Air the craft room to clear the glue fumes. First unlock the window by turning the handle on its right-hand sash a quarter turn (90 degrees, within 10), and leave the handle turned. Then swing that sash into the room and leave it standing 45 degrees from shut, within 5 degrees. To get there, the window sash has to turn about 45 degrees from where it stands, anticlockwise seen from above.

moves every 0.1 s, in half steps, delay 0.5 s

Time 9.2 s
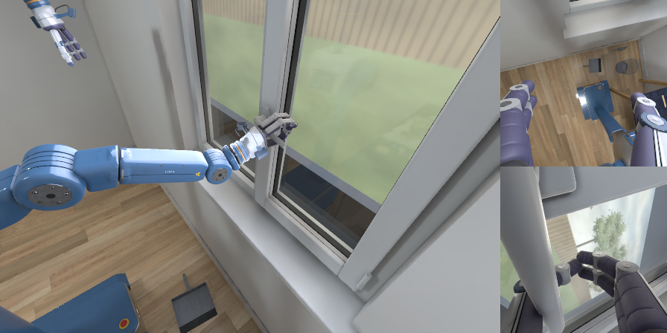C540 R530575386584464541477408467000t500490638i512499640m488499640e404574323 L350560461526597499537489408126t500575645i512426647m488426647e271525404

Rt500508498i500500499m500500499
R471496488t500522491i500489494m500489494
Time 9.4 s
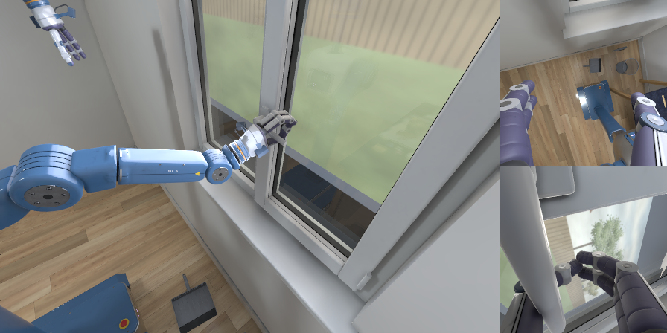C540 R530573386583463543474408470000t500490639i512499640m488499640e404574322 L350560461526597499537489408126t500575645i512426647m488426647e271525404

R469494484494494508500t500524491i500488494m500488494
R464486478495492506500t500518493
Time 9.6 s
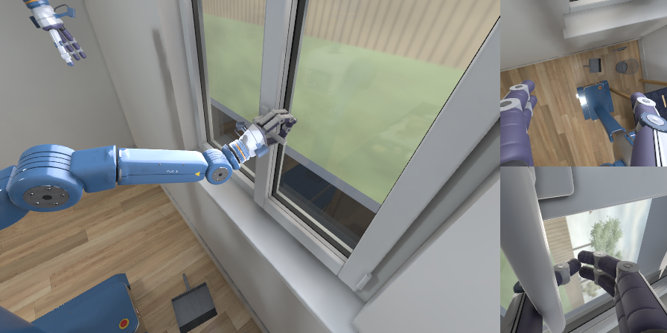C540 R529573386582463543474408470003t500484642i512504642m488504642e404574322 L350560461526597499537489408126t500575645i512426647m488426647e271525404

R454476465496486505500t500511497i500497499m500497499
R446468452498482503500t500505499i500502501m500502501
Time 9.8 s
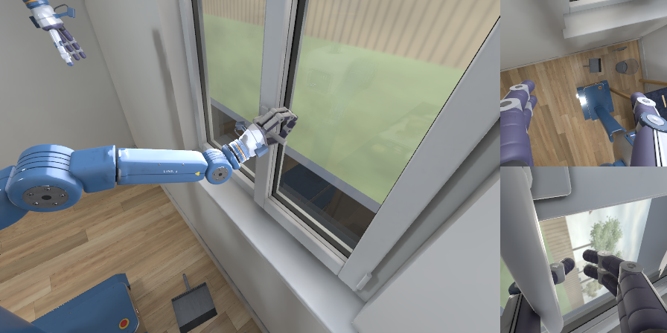C540 R529573385582463543475408470012t500479643i512507644m488507644e404574322 L350560460526597499537489408126t500575645i512426647m488426647e271525404

R440460437497476500500t500500502i500506503m500506503
R437458428497472498500t500494503i500510504m500510504
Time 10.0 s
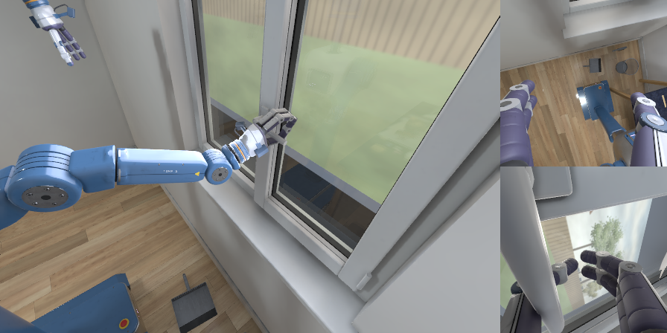C540 R529573385582463544475408470000t500490639i512500640m488500640e404573322 L350560461526597499537489408126t500575645i512426647m488426647e271525404

R436466419494468498500t500496503i500509504m500509504
R438476413493464500500t500509498i500499500m500499500
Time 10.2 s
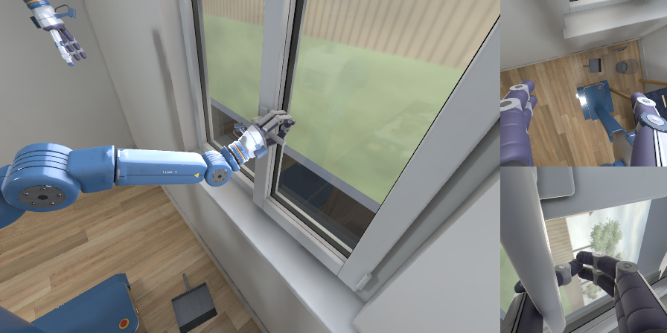C540 R528573385581463545475408470000t500490639i512499640m488499640e404572321 L350560461526597499537489408126t500575645i512426647m488426647e271525404

R441480406493462500500t500522492i500489495m500489495
R444480401494462498500t500521491i500488494m500488494
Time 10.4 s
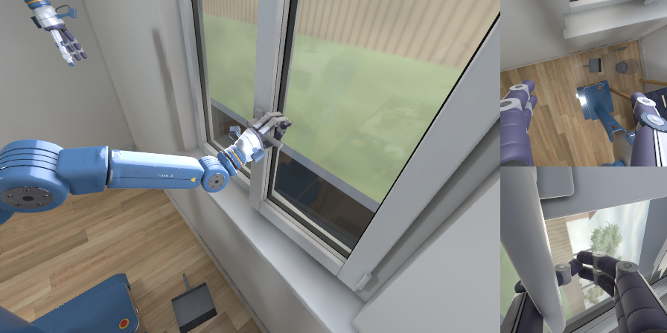C540 R524573381578462550475408468000t500489639i512500640m488500640e403568316 L350560461526597499537489408126t500575645i512426647m488426647e271525404

R451480398495464496500
R457480398495464496500t500506498i500499499m500499499 L492496494500500500500
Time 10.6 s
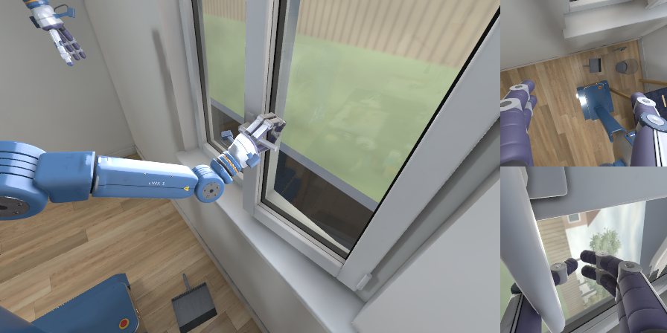C540 R518572374571460558477409465010t500480643i512507643m488507643e403562304 L349560461526596499537489408126t500575645i512426647m488426647e271525404

R464480398495466496500t500499502i500504502m500504502
R468480399495468496500t500493504i500508504m500508504
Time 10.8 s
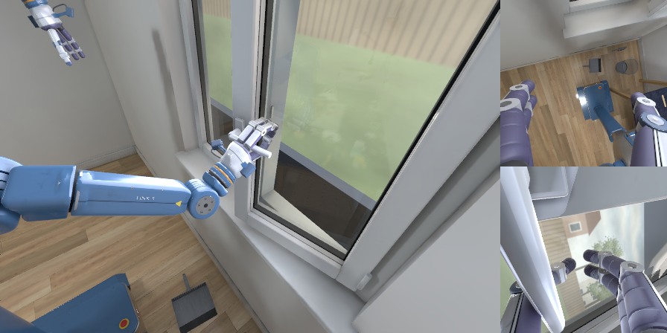C540 R512572366563460567481409463000t500487641i512504642m488504642e402561292 L349559460526596499537489408126t500575645i512426647m488426647e271525404

R474480405495470496500t500488505i500512505m500512505
R480482413495474496500t500492503i500509503m500509503
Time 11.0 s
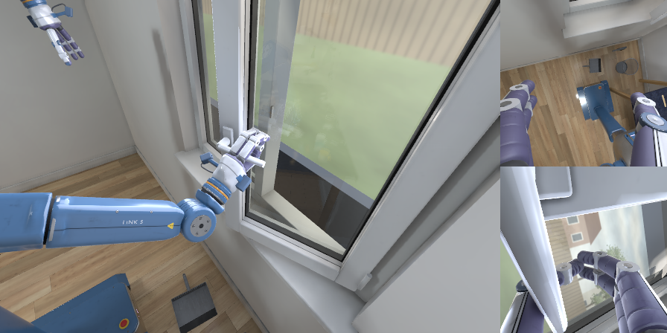C540 R507572357554460574485409461000t500492638i512500640m488500640e402563281 L349559460526596499537489408126t500575645i512426647m488426647e271525404

R484484425495478496500t500505498i500499499m500499499
R486484439495482496500t500519493i500489495m500489495
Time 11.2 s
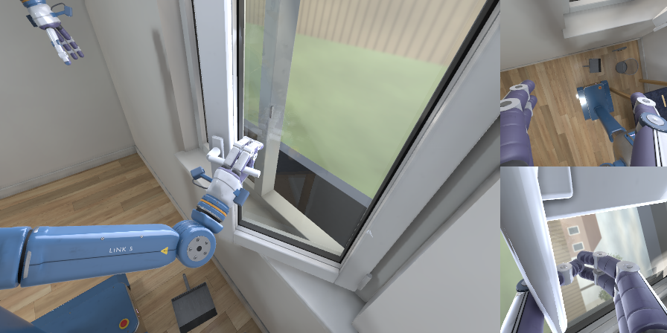C540 R503572349544459580489409460000t500491639i512501641m488501641e401566273 L349559460526596499537489408126t500575645i512426647m488426647e271525404

R488484456497486498500t500523490i500485493m500485493
R488484469498492496500
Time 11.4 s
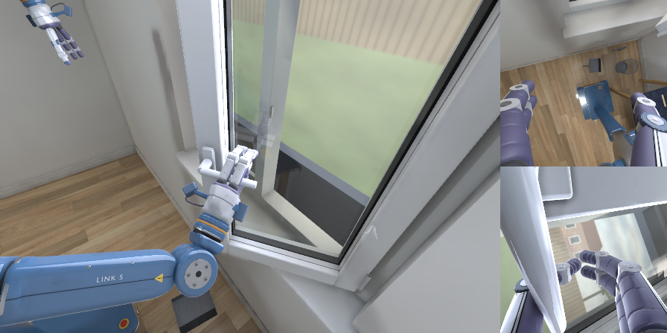C540 R501572340535459584492409459007t500483642i512507644m488507644e401570268 L348559460526596499537489408126t500575645i512426647m488426647e271526404

R489480482498496496500t500513495i500491497m500491497
Rt500506499i500496500m500496500
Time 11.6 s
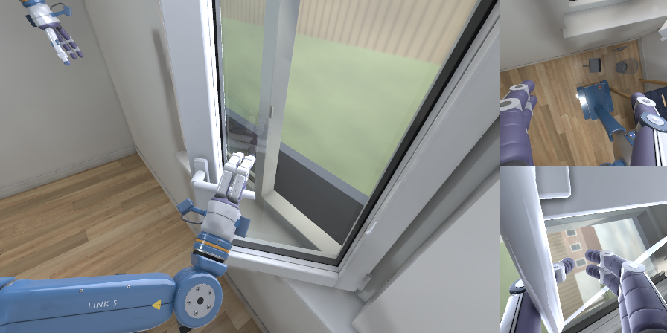C540 R499572333527459587494409459014t500480643i512510644m488510644e402573266 L349559460526596499537489408126t500575645i512426647m488426647e271526404

Rt500500502i500501502m500501502
Rt500495504i500505503m500505503
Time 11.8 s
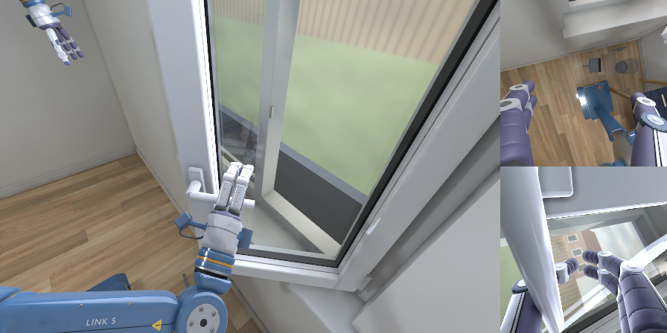C540 R499572330524459588496409459000t500488640i512504642m488504642e403574266 L349559460526596499537489408126t500575645i512426647m488426647e271526404

R488480493t500486507i500520505m500520505
R488486496t500472505i500526504m500526504
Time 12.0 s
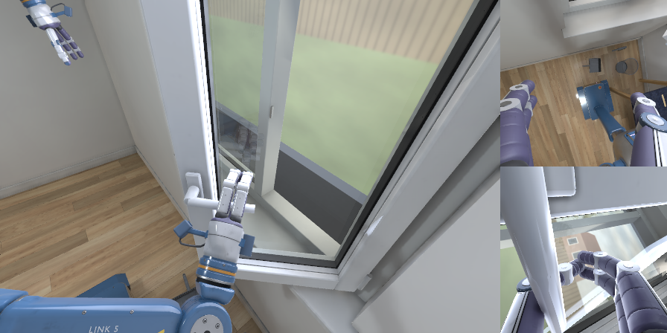C540 R499572327521459589497409458000t500493638i512500640m488500640e404576267 L349559460526596499537489408126t500575645i512426647m488426647e271526404

R489496494t500465502i500529503m500529503
R487512488t500470499i500523501m500523501
